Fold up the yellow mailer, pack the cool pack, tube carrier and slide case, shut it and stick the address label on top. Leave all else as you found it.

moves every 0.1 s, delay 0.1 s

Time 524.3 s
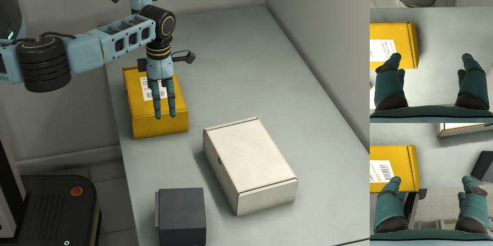C542 R481702496501600495521495402111t519434631i519566631m481566631r481434631e429636443 L462702582499600505480495598112t519566631i519435631m481434631r481566631e417650640

done
